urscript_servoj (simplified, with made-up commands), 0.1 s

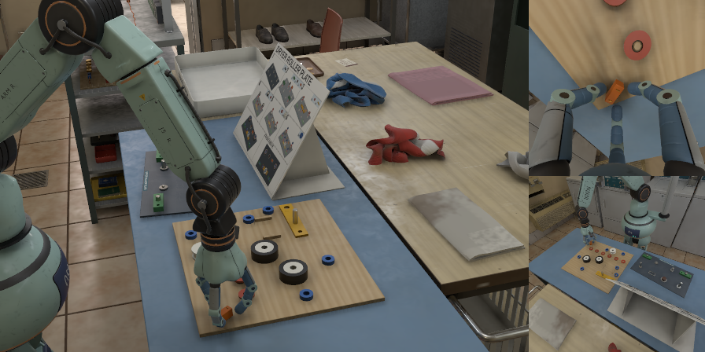R joints 31 37 111 4 29 22, 399 -244 892, 0 0 -100, 54 -84 0, 37, tips 0 -26 146, 23 13 146, -23 13 146. Torso joints 321. Base. Camera 260 -1212 1685, 20 86 -47, 97 -25 -4
servoj([0.5427, 0.6529, 1.9295, 0.0768, 0.5025, 0.3857])
rq_move(189)
set_thumb([0.000, -0.026, 0.146])
set_index([0.023, 0.013, 0.146])
set_middle([-0.023, 0.013, 0.146])
set_torso([0.321])
set_base([0.000, 0.000, 0.0000])

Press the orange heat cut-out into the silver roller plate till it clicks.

servoj([0.5425, 0.6588, 1.9296, 0.0776, 0.4961, 0.3846])
set_thumb([0.000, -0.025, 0.146])
set_index([0.023, 0.014, 0.146])
set_middle([-0.023, 0.014, 0.146])
set_base([0.000, 0.000, 0.0002])
